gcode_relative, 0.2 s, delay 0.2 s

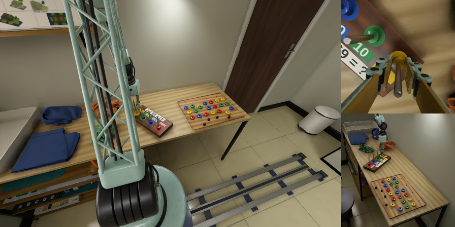R -7 -635 75, 0 0 -100, 95 -31 0, 27. Base. Head -108 44. Camera -45 132 727, -22 -69 -69, -95 31 0

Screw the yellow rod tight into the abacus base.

G91 G1 X0.0 Y0.0 Z-3.3 A0.0 B0.0 C0.0 S0.2
